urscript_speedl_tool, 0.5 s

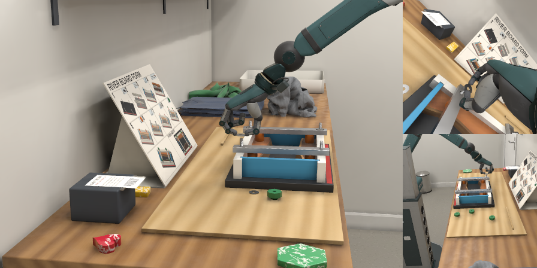R 94 342 1428, -3 100 0, -98 -3 18, 10, tips 18 27 107, 18 60 108, 7 44 65. Base. Camera 462, 0 23 97, 100 1 0

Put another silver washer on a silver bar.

speedl(in_tool([-0.002, -0.001, 0.003, 0.01, 0.00, -0.01]), a=5)
rq_move(255)
set_thumb([0.000, 0.000, 0.000])
set_index([0.000, 0.000, 0.000])
set_middle([0.000, 0.000, 0.000])
set_base([0.000, 0.000, 0.000])
